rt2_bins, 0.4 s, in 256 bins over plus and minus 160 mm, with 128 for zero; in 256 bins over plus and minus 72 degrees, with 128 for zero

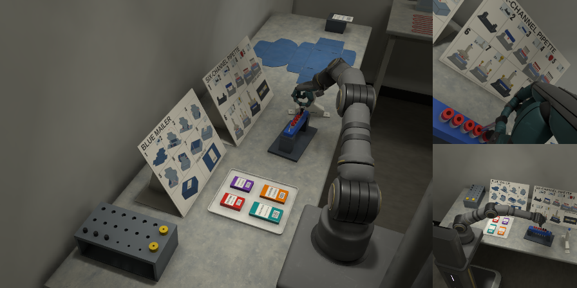R 307 -543 167, 3 -1 -100, 93 -36 3, 2, tips 15 28 90, 16 48 92, 5 38 53. Base. Camera 104 736 991, 30 -72 -63, -92 -40 2

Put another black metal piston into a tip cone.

0 128 128 125 127 127 128 255 128 128 128 128 128 128 128 128 128 128 128 128
